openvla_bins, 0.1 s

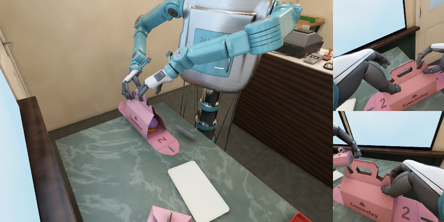R -153 -76 971, 37 93 -5, -79 28 -54, 18, tips 18 35 122, 21 65 124, 4 72 124. L -76 -73 852, -29 56 77, 80 -31 52, 70, tips 15 -5 124, 21 -89 126, 4 -89 126. Base. Camera 641, 3 -81 -58

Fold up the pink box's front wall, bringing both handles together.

128 128 128 128 128 128 0 128 128 128 128 129 129 128 128 128 122 122 135 125 130 125 195 128 129 128 128 127 128 128 128 128 128 128 128
